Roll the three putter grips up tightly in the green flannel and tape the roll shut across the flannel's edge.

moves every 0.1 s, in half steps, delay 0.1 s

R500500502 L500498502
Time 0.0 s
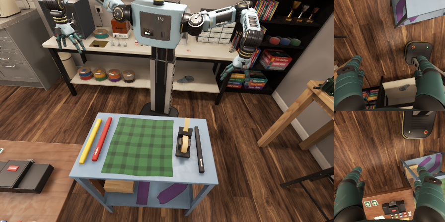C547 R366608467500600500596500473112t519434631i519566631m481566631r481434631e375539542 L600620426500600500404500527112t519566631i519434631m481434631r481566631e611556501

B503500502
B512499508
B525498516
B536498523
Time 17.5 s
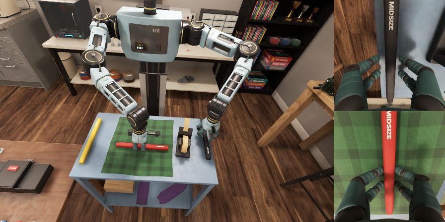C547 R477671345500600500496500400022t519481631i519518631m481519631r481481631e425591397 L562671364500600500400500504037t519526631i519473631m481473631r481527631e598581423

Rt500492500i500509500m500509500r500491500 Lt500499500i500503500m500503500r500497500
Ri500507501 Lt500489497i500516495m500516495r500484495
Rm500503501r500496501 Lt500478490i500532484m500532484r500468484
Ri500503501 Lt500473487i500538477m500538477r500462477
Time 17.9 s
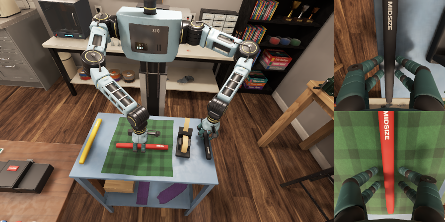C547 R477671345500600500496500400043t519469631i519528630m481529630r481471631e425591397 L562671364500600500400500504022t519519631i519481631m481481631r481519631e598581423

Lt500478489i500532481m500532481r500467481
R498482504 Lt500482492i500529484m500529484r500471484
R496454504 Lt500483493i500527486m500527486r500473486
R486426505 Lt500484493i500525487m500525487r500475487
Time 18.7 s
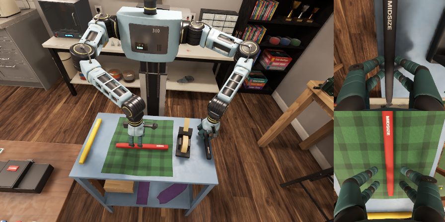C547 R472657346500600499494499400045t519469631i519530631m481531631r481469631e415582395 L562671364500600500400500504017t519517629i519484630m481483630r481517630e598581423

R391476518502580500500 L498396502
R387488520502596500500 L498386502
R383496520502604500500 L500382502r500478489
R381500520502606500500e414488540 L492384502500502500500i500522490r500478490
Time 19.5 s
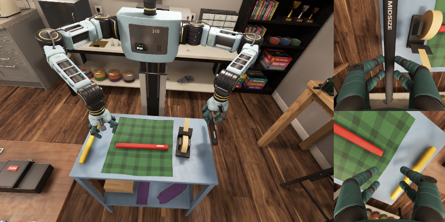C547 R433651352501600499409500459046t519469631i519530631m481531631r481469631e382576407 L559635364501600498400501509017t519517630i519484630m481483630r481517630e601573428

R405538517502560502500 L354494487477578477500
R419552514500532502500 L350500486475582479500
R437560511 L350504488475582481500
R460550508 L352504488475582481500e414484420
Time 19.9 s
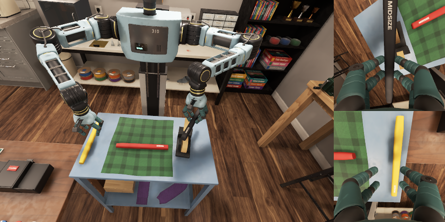C547 R416656354501600500400501501046t519469631i519530631m481531631r481469631e373578414 L535633361510598482416518550017t519517630i519484630m481483630r481517630e592570415

R480530505 L352504488477582481500
L354504489475582479500
L354504487475582479500
L360514489475580481500
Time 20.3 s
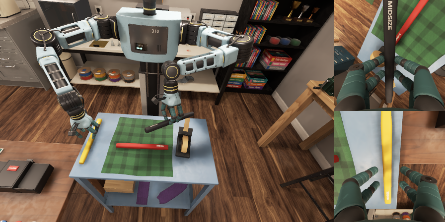C547 R411663355500600500400500502046t519469631i519530631m481531631r481469631e372580416 L509633358509593463453537580017t519517630i519484630m481483630r481517630e575567401

L370532491477574483500
L394558499483558487500
L426582504490536493500
L454600508496516498500
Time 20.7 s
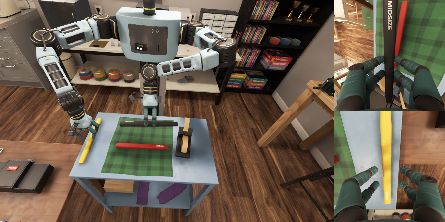C547 R411663355500600500400500502046t519469631i519530631m481531631r481469631e372580416 L485639356500586449497551586017t519517630i519484630m481483630r481517630e558569393

L472608509498506500500
L482598509
L490580505498502502500
L496560500
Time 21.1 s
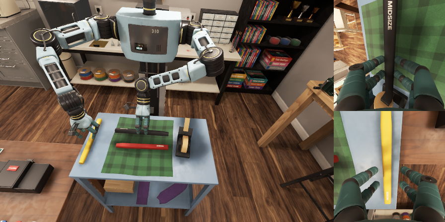C547 R411663355500600500400500502046t519469631i519530631m481531631r481469631e372580416 L478656356498585447504553585017t519517630i519484630m481483630r481517630e549579391

L500546494
L503538490
L503534490
L502526492
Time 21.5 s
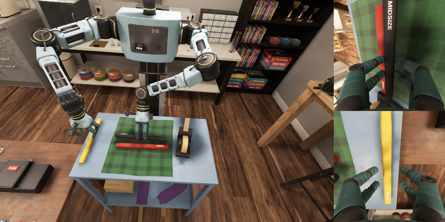C547 R411663355500600500400500502046t519469631i519530631m481531631r481469631e372580416 L477666355498585447504553585017t519517630i519484630m481483630r481517630e546584391

L502514496
hold
hold
hold
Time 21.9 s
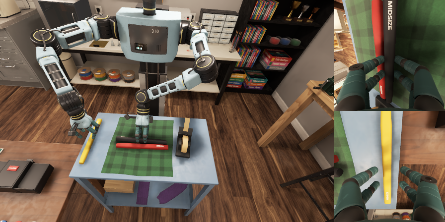C547 R411663355500600500400500502046t519469631i519530631m481531631r481469631e372580416 L477669354497585447504553585017t519517630i519484630m481483630r481517630e545586391

hold
hold
R506498502 L506498502
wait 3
Lt500487495
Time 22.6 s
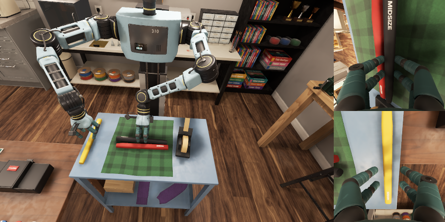C547 R411663355500600500400500502046t519469631i519530631m481531631r481469631e372580416 L477669354497585447504553585017t519517630i519484630m481483630r481517630e546586391

hold
Lt500502500i500502498m500502498r500498498
Lt500503500i500486501m500486501r500509500
Lt500504500i500485501m500485501r500510499
Lt500502500i500484502m500483502r500511499
L502500502t500500501i500485500m500485500r500502500
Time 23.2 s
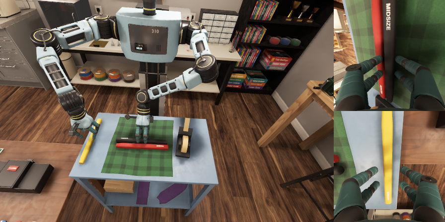C547 R411663355500600500400500502046t519469631i519530631m481531631r481469631e372580416 L477669354497585447504553585029t519520630i519475631m481475631r481523630e546586391

Li500488499m500488499r500497501
Li500493499m500493499r500494501
Lt500500501i500497500m500497500r500495501
Lt500501500r500497501
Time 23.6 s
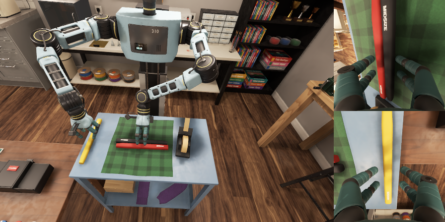C547 R411663355500600500400500502046t519469631i519530631m481531631r481469631e372580416 L477670354497585447504553585044t519520631i519461631m481460631r481524630e546586391

hold
hold
R504516502t500502500i500496499m500496499r500504499 L502490506
R504532502t500509499i500486497m500486497r500514497 L503480512
R506544502t500504500i500494499m500494499r500506499 L503460516
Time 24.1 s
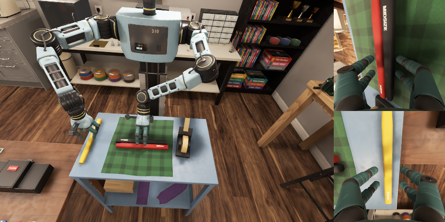C547 R411664355500600500400500502045t519469631i519530631m481530631r481470631e372581416 L477669354497585447504553585045t519521631i519460631m481459631r481521631e546586391

R506542502t500511497i500484496m500484496r500516496 L509444518
R504528502t500497501i500506502m500506502r500494502 L527434529
R502514504i500507502m500507502r500493502 L550432543
R502504504i500511503m500511503r500489503 L573434556
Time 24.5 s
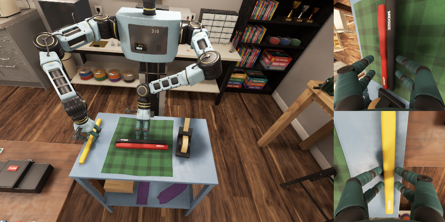C547 R412671355500600500400500502025t519478629i519518629m481519629r481481629e374584414 L479661358497585447504553585045t519521631i519460631m481459631r481521631e550581391

Ri500505501m500505501r500495501 L589438565504500498500
L603446571516500497500
L610452576532500498500
L616458578544498496500
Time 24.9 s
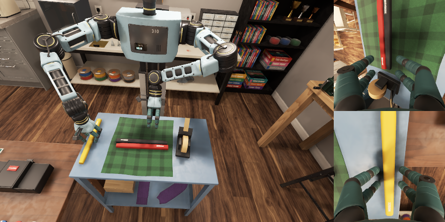C547 R412672355500600500400500502040t519472631i519528631m481528631r481471631e374584414 L493650368497586449504551586045t519521631i519460631m481459631r481521631e566573395

L618462580550498497500
L618466580554498497500
L614468580554500497500
L599472571548500496500
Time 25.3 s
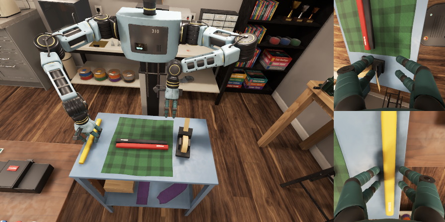C547 R412672355500600500400500502040t519472631i519528631m481528631r481471631e374584414 L514643382498597475504525597045t519521631i519460631m481460631r481521631e587568410

L579476558538500498500e550500571
L548486537524500497500
L523494517512500499500
hold
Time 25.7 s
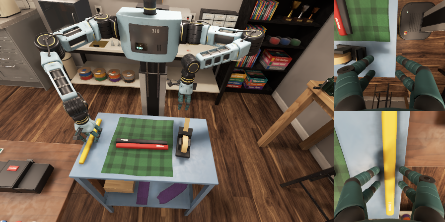C547 R412672355500600500400500502040t519472631i519528631m481528631r481471631e374584414 L529639393499600498505502600045t519521631i519460631m481460631r481521631e598568424

hold
hold
L500498502
hold
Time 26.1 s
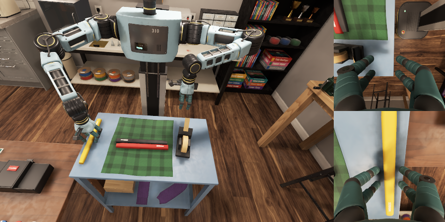C547 R412672355500600500400500502040t519472631i519528631m481528631r481471631e374584414 L530639394500600500505500600045t519521631i519460631m481460631r481521631e598568424

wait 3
R498500502t500511500i500489500m500489500r500511500
Rt500509498i500486497m500487497r500514497
Rt500504500i500495500m500496500r500505500
Rt500503500i500497500m500497500r500504500
